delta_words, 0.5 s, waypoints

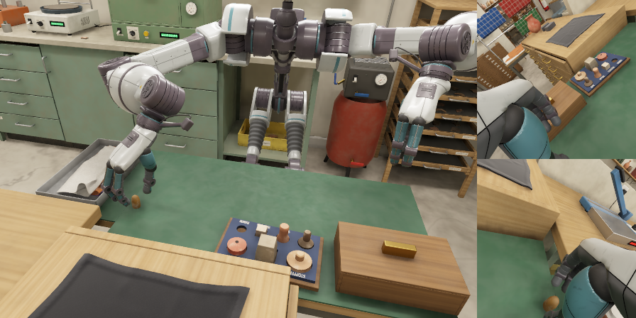R -245 528 679, -1 100 0, -73 -1 -69, 42, tips 21 27 153, 30 89 154, 5 89 155. L 391 388 678, 1 100 0, 47 0 88, 49, tips 21 -23 153, 30 -93 155, 6 -93 155. Camera 576, 1 53 85, 100 -3 0

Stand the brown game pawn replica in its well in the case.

R down 18 open 1t500500500i500500500m500501500 L open 1t500500500i500500500m500500500
